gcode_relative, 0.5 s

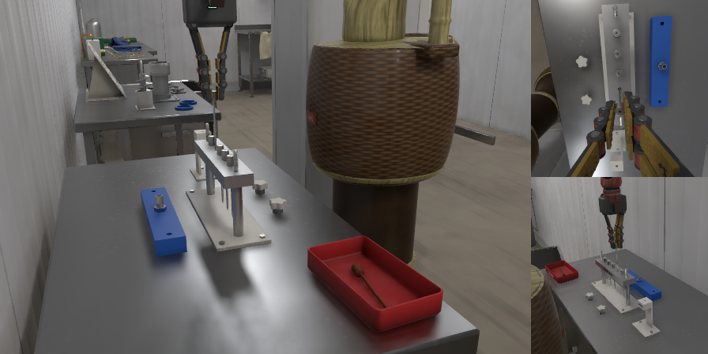R 508 250 246, 0 0 -100, 100 2 0, 11. Camera 689 1180 389, -28 -91 -32, -96 30 -2

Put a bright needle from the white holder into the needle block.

G91 G1 X0.4 Y0.6 Z-64.2 A0.0 B0.0 C0.0 S0.2
